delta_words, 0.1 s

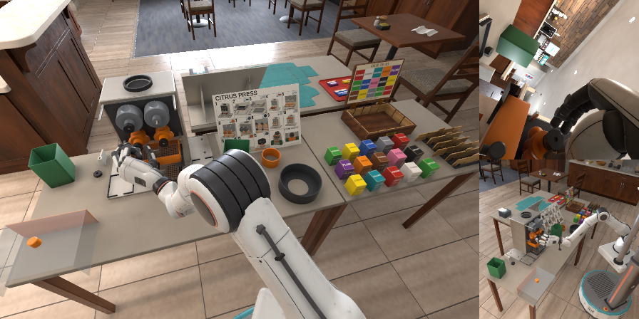R -374 597 595, -25 -4 97, -94 -24 -25, 39, tips 21 37 176, 33 97 178, 9 97 178, -14 57 93, -30 55 85. Base. Camera 827, 0 74 67, 100 0 0

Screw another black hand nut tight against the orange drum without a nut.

R right 1 down 1 near 1 tipaway 4 ccw 1 tipright 22 open 1t500500500m500500500r500500500l500500500 B500500500
